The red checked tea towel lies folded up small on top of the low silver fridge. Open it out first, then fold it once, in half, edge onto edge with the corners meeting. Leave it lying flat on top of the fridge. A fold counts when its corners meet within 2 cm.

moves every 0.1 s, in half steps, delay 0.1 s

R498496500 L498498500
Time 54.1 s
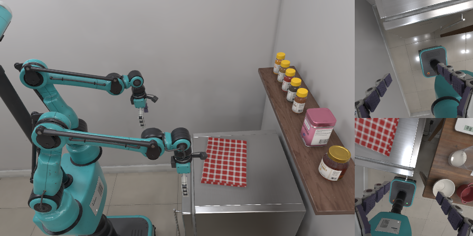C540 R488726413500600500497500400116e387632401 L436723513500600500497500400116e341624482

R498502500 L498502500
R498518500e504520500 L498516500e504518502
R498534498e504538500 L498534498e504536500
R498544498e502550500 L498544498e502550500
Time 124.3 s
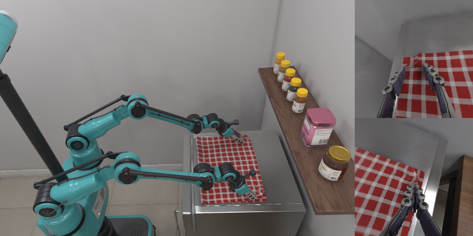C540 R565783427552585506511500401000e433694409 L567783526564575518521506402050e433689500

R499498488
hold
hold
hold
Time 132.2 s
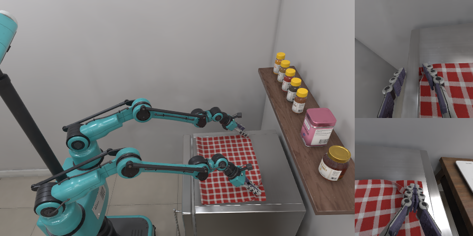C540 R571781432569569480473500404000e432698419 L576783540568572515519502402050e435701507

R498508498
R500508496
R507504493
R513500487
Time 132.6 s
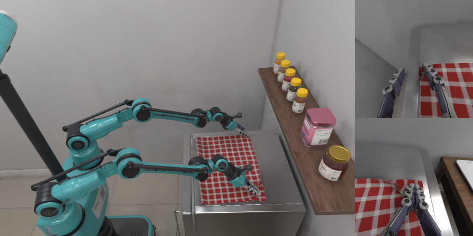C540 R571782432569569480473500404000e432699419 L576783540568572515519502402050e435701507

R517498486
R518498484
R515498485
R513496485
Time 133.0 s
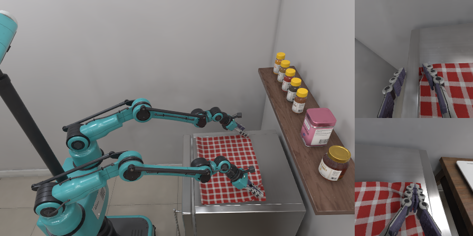C540 R574783430569569480473500404000e433702418 L576783540568572515519502402050e435701507

R509498489
hold
hold
hold
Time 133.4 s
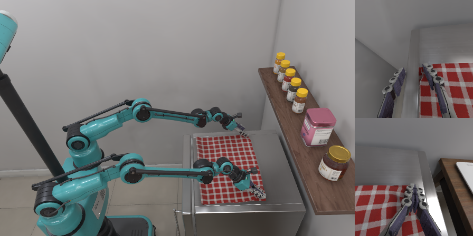C540 R576783428569569480473499404000e434704417 L576783540568572515519502402050e435701507

R505496494
R511494489
R513486487
R511476491
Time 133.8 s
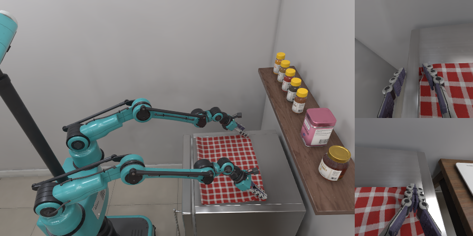C540 R577782427569569480473500404000e434706417 L576783540568572515519502402050e435701507

R498462504
R484452519
R466460541
R455476554
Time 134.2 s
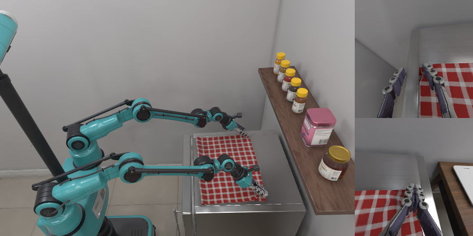C540 R576776429569569480473500404000e434702417 L576783540568572515519502402050e435701507

R464490543
R480496522
hold
hold
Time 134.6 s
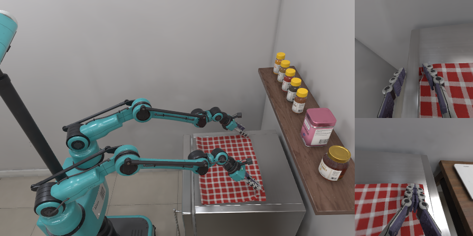C540 R571774435570569480473500404000e431695420 L576783540568572515519502402050e435701507

hold
R495492485502484504510
R491488469501470506520
R486484456503460508500
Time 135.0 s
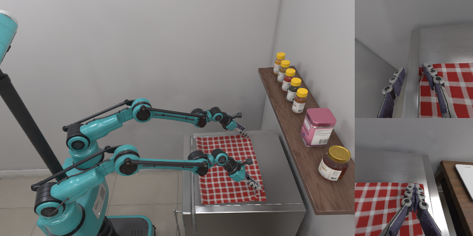C540 R571774434569570484478499402000e430694420 L576783540568572514519501402051e435701507

R484486456501456508529
R484488460501456506500
R484492462501456506509
R486494462502456504500
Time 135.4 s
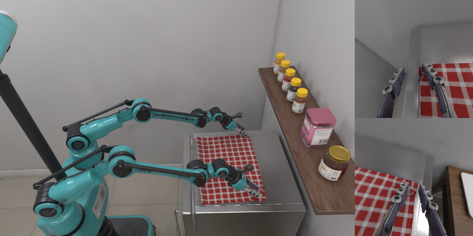C540 R568772427568573503504500400033e429685411 L576783540568572515519502402050e435701507

R485494464500454502508
R485496466500454500500 L498504500
R485498470500454500507
R487502471500456498500
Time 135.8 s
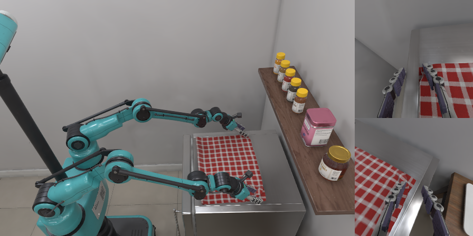C540 R565772421563574521532500405049e429682403 L576783540568572515519502402050e435701507

R487506473500456498506
R484510474500456498500
R484512474500454496506
R484516476500454496500
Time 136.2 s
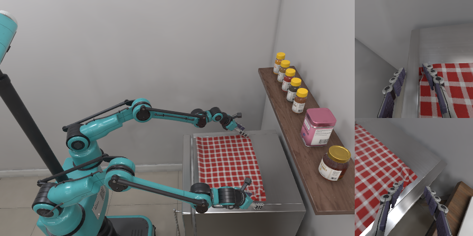C540 R563773416556574538557499417062e430685396 L575783540568571515519502402050e435701507

R486518479502454496505
R486522481502456496500
R486522481503458494500
R489514487503472494500
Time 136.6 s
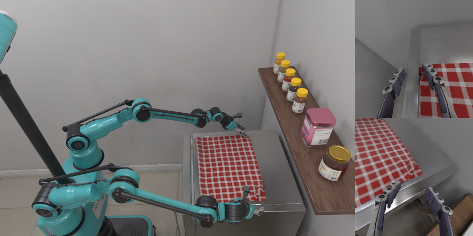C540 R561777412545572553577498437070e433693389 L575783540568571515519502402050e435701507

hold
hold
R498498502
hold
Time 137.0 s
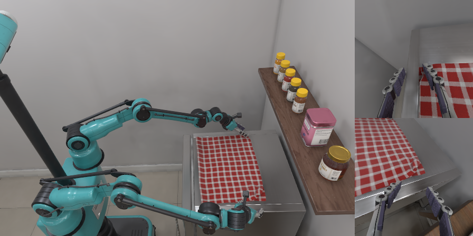C540 R560779411542570558583497444070e434698386 L575783540568571515519502402050e435701507

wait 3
R500496502
hold
hold
R498498502
hold
hold
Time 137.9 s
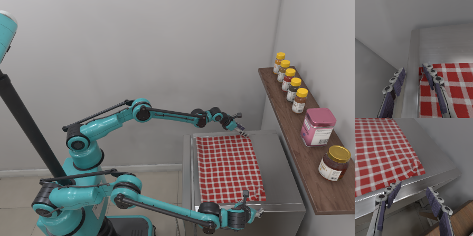C540 R560779411542570558583497444070e434698387 L575783540568571515519502402050e435701507

R491494485 L502498502
R483490472 L503492506504500502500
R485490472 L503480506
R489492485 L498464500
L483450468500502504500
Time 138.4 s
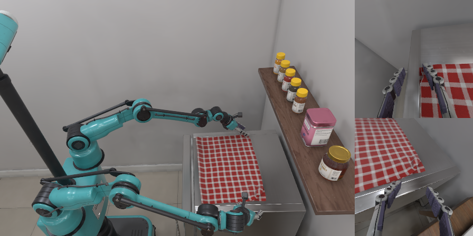C540 R558778408542570558583497444070e433696385 L576782541568572515519503402050e435701507

L468444433495504508500
L459444404495506512500
L458450393495508514497
L463464388495510514500
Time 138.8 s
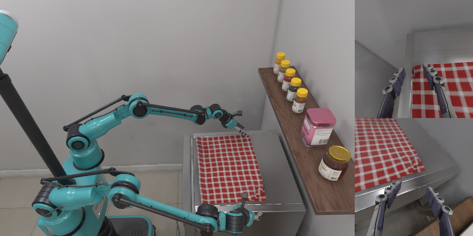C540 R558778408542570558583497444070e433695385 L572773531565575513517502402050e433689503

L467478384495512514500
L472490379497514514500
L474494379497514514500
L476494379499514514500
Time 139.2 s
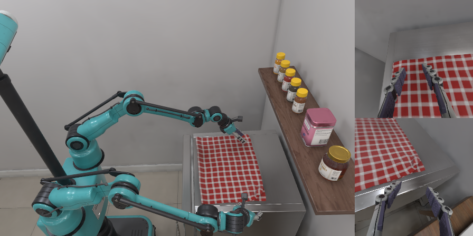C540 R558778407541570558583497444070e433695385 L566769511559580506510500401047e430680495

L478494379499516514500
L480496377501518512500
L482496378501518512497
L484496378501518510500
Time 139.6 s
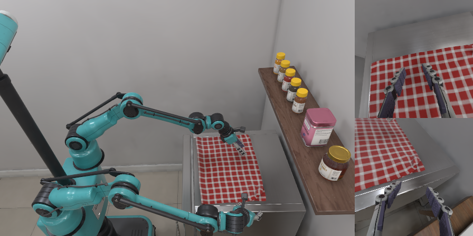C540 R558778407542570558583497444070e433695385 L563768488553585501501500400047e429678487

L485496380499516510500
L487498380499516508500
L487502380499516506500
L489510384499516506500
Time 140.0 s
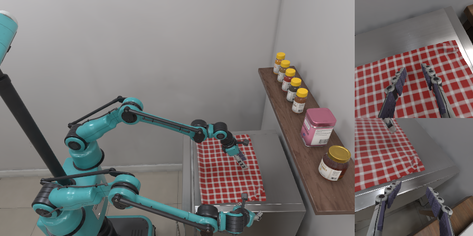C540 R558778407542570558583497444070e433695385 L561768466547588496490501400044e429679479

L490518391500514504500
L492522399500512504500
L493522409500510502500
L494512439500508502500
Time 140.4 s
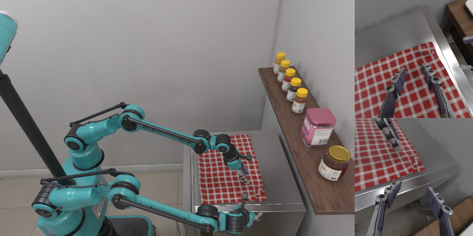C540 R558778407542570558583497444070e433695385 L559772446544590492482500402044e431684471

hold
hold
L498498502
hold
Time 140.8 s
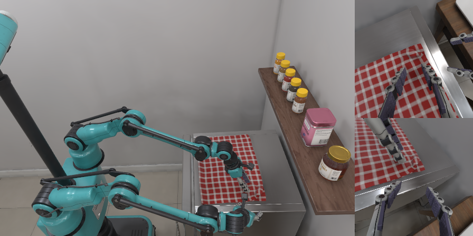C540 R558778407542570558583497444070e433695385 L559774438543590491478500402044e431687467

hold
hold
L500496504
L501496506
hold
